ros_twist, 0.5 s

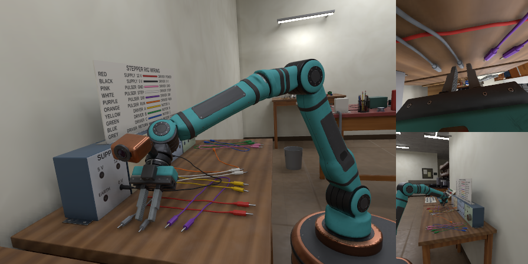R 424 823 24, -26 67 -70, -93 -37 -1, 22. Camera 3 1161 310, 58 -80 -18, -81 -57 -9

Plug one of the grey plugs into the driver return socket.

twist: {linear: {x: 0.000, y: -0.001, z: -0.012}, angular: {x: 0.02, y: 0.02, z: 0.02}}
gripper: {position: 0.000}
